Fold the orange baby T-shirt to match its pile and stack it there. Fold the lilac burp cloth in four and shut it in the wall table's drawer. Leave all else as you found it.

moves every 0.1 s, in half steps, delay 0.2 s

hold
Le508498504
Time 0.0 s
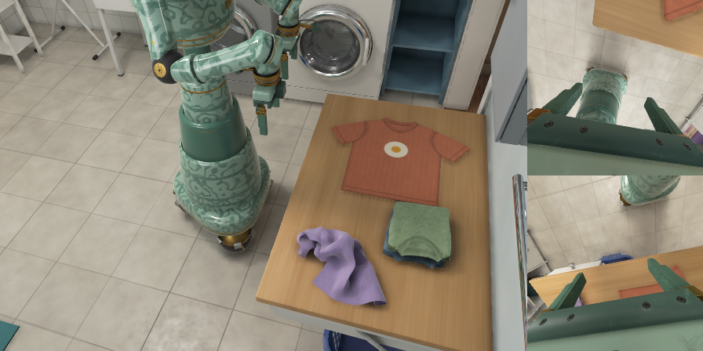C547 R490697487500600500529500596110e423664507 L506710567500600501472501404110e476663632

Le519496508
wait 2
R498498501
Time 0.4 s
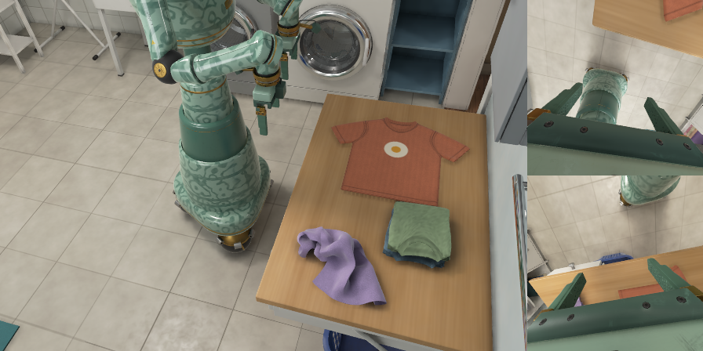C547 R490697487500600500529500596110e423664507 L506710567500600501472501404110e479662633

hold
hold
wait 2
B502498500
B506494500
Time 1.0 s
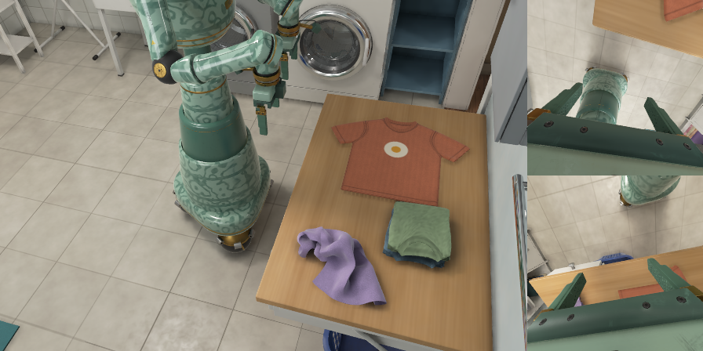C547 R490697487500600500529500596110e423664507 L506710567500600501472501404110e479662633

B510490500
B513486500
B517483500
B521480500
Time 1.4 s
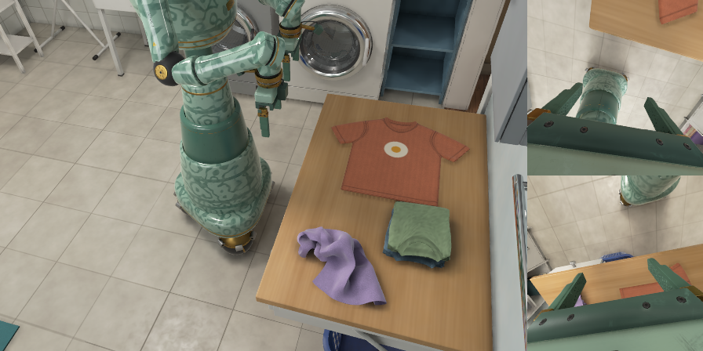C547 R492697482500600500529500596110e425664503 L509710562500600501472501404110e481662628

B523476500
B526473500
B529471500
B531469500
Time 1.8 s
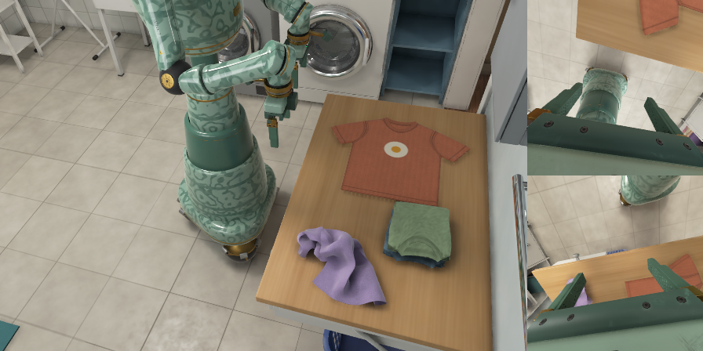C547 R499697470500600500529500596110e432664490 L515710551500600501472501404110e487662616

B532468500
B533467500
B533466500
L498498501 B533466500
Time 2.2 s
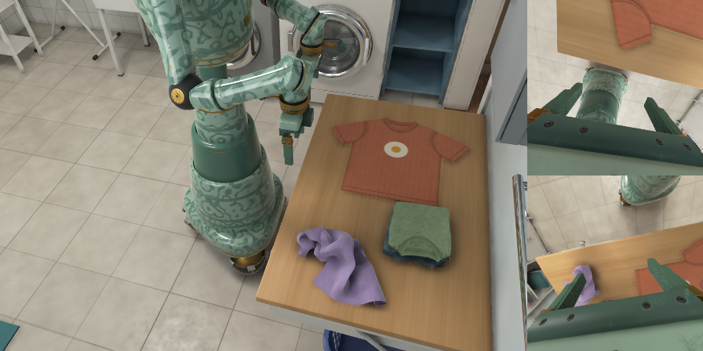C547 R508697453500600500529500596110e441664474 L524710534500600501472501404110e496662600

B533467500
B532468500
B531469500
B529471500
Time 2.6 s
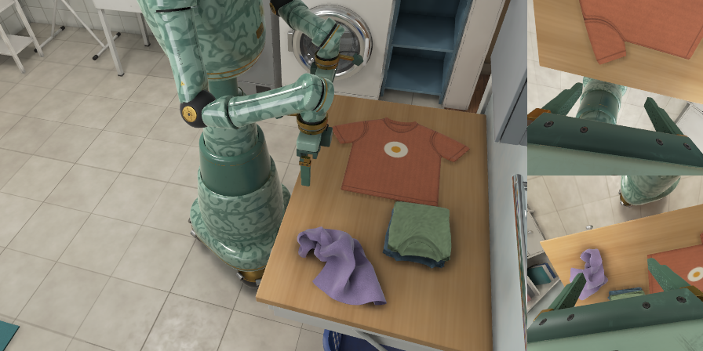C547 R517697436500600500529500596110e450664457 L534710516500600501472501404110e506662582

B526473500
B524475500
B521479500
B517483500
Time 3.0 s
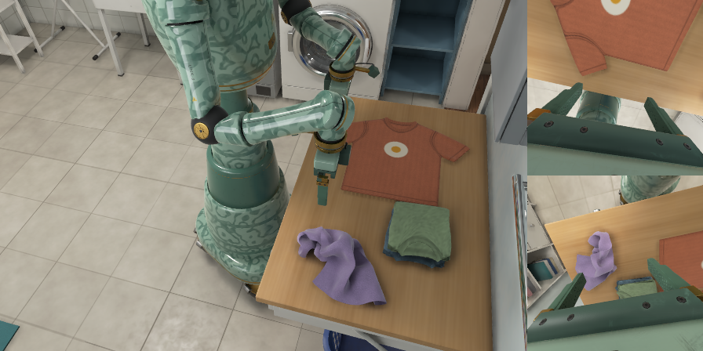C547 R525697422500600500529500596110e458664442 L541710502500600501472501404110e513662568

B513487500
B510490500
B506494500
hold
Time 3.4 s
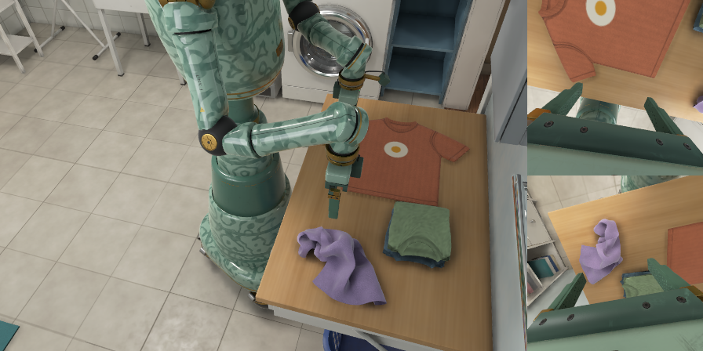C547 R529697414500600500529500596110e462664435 L545710495500600501472501404110e517662561

hold
hold
hold
hold
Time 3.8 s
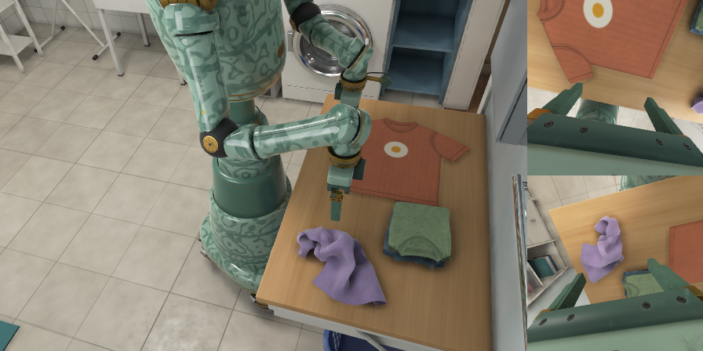C547 R529697414500600500529500596110e462664434 L546710494500600501472501404110e518662560

R502502509500494500497 L501500507500508500500
R505502519500488500500 L499502516500514500495
R506504524500484500495 L500502520500516500500
R507504522500482500494 L502502519500518500492
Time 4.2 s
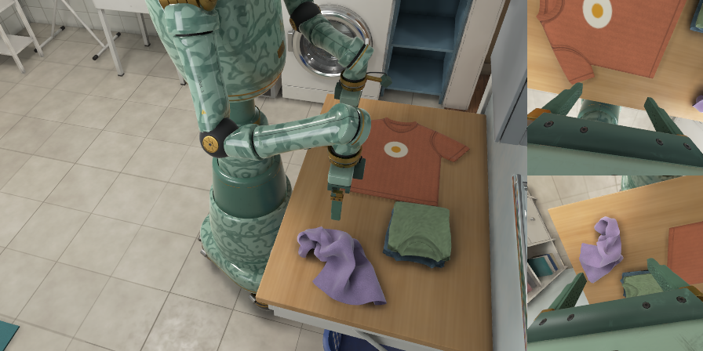C547 R529698415500600500525500597107e462664435 L546710495500600501467501406110e518663561

R508508524500482500500 L501504517500520500500
R508508527500482500496 L501506517500520500497
R506510528500480500500 L502506522500522500500
R508510529500478500495 L500506523500524500496
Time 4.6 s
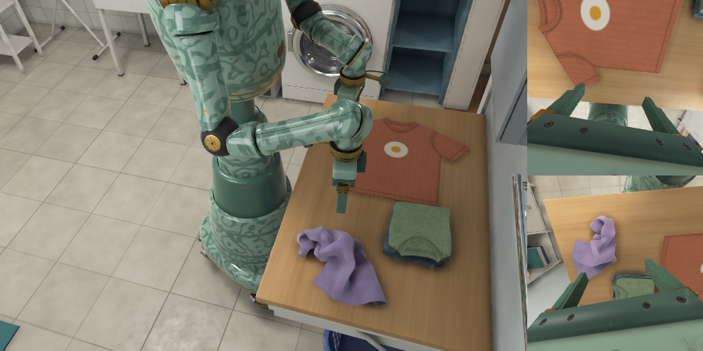C547 R531699420500600500512500599097e463665436 L546711499500600501454501411099e519663566

R509512531500476500500 L500508523500526500500
R509514531500476500495e501502507 L501510524500526500495
R510518533500474500500 L501512524500528500500
R510520535500472500495 L502514526500530500495
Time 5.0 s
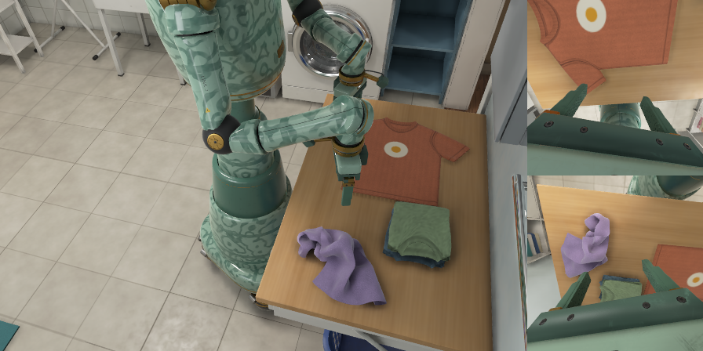C547 R533702427500600500495500600087e463666438 L546713504501600501438501421090e521664571

R512522539502470499500 L502514526500532500500
R512522539502470499494 L501516527498532501496
R511524537500470500500 L501518527500534500500
R511528540500468500494 L502520529500536500494
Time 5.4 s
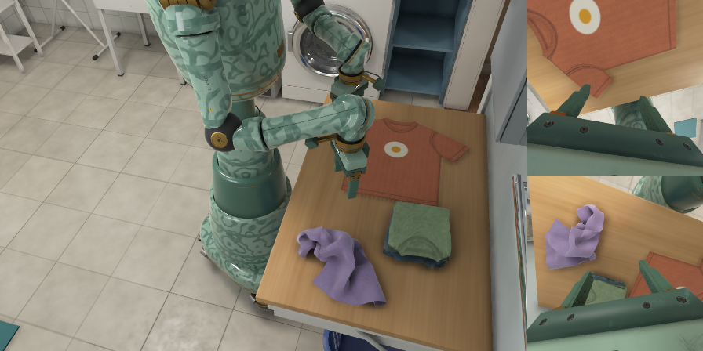C547 R536707434500600500473500596076e464667442 L547716510500600500422500437081e522663577

R512530539500468500500 L502520526500536500500
R512530539500468500494e509508534 L502520526500536500495
R512528539500468500500e509508534 L502520526500534500500
R511530540500468500495e508508537 L501522524500534500496
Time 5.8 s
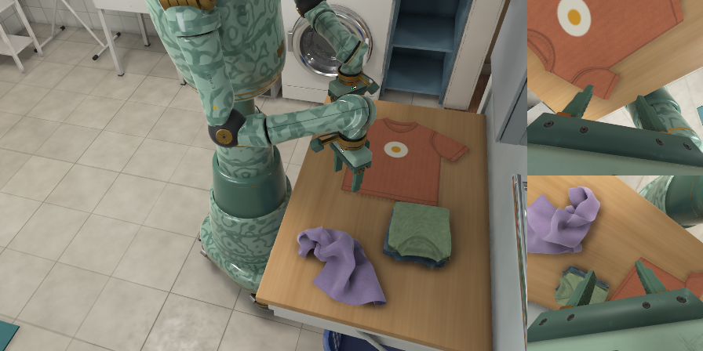C547 R538713442500600500452500588064e466668448 L547720515500600500408500460070e524663583

R511532537500468500500e509506534 L503522523500532500500
R511534534502468499495e507504535 L502522522500530500495
R512534531502468499500e506502531 L503524520500528500500
R509534531499468498495e507502532 L502526519500526500496
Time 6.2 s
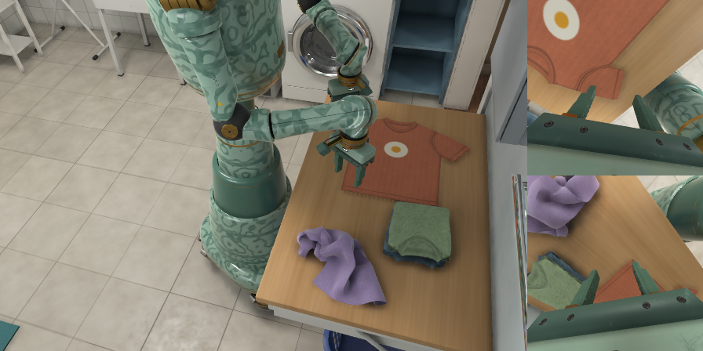C547 R541720450500600500432500574054e468669455 L548725520500600500401500483061e525662588

R510534530499470498500 L501526517500526500500
R508536527500472500496 L499526516500524500497
R508534524500476500500e510500525 L501526514500522500500
R508534524500476500497e510500535 L500526513500520500497
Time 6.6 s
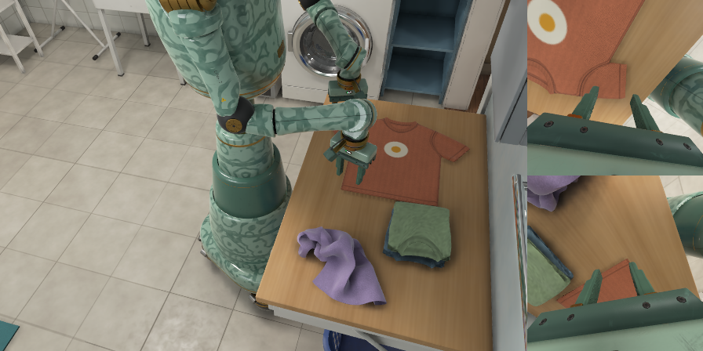C547 R543727456500600500418500557045e470670460 L548731524500600500400500502054e526661591

R507532522502478499500 L501524512500520500500
R506530521500480497497 L501522512497518500497
R506530518499480498500e509496521 L501522512499516498500
R505528516500480500497e514496527 L500520510500516500500
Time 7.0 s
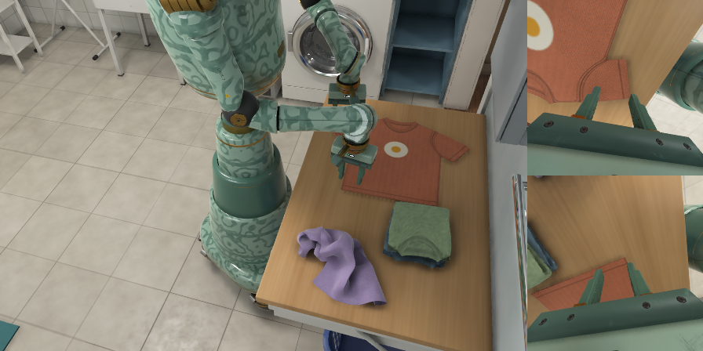C547 R545734461500600500409500542039e472669466 L548736526500600500401500516048e526661592

R505526516500482500500e513496520 L501518507500516500500
R505524514500484500500e510498503 L501518507500514500500
R505514509e506498495 L498512504
Re499500496 L498504501500502500497
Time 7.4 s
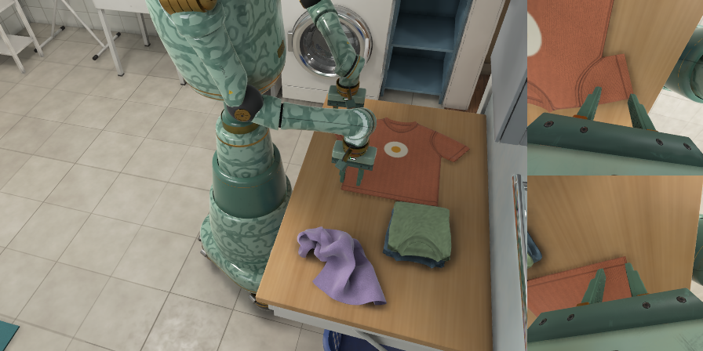C547 R546740465499600500404499530036e475669469 L549740528500600500404500527048e526661592

R498500501 L500500500500500500497
L500498500
hold
hold
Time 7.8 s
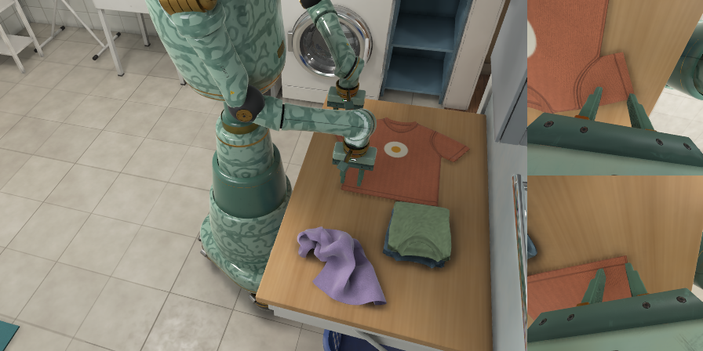C547 R546741465500600500404500529036e475669469 L548741528500600500404500528045e526661592

hold
R500500500 L500502500
R500504500 L500506500
R500508500 L499508498
R500510500 L497508500
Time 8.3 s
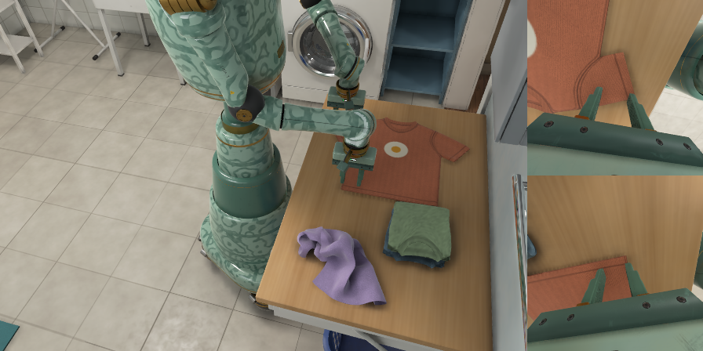C547 R546742465500600500404500529036e475669469 L549742528500600500404500528045e526661592

R500508500 L498508501
R500508500 L500510500
R500508500 L500510500
R500508500 L500508500
